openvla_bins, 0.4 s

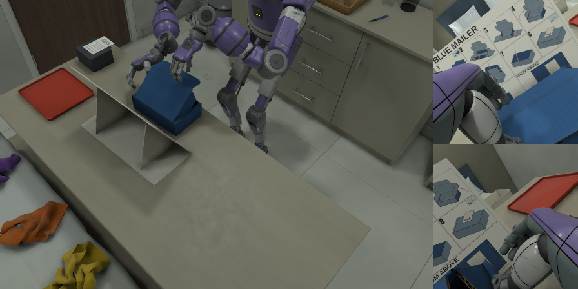R -312 -243 1538, -3 97 -24, -100 -3 0, 30, tips 15 24 124, 21 70 125, 5 69 125, -12 70 122. L -130 -269 1430, -9 69 72, 63 -52 58, 52, tips 15 -13 124, 21 -80 125, 4 -80 125, -12 -81 122. Base. Camera 1121, 3 -64 -77

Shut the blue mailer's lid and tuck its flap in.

128 128 128 128 128 128 82 129 128 129 128 128 128 128 128 128 128 128 128 125 134 128 144 139 120 138 128 128 128 128 128 128 128 128 128 128 128 128 128 128 128
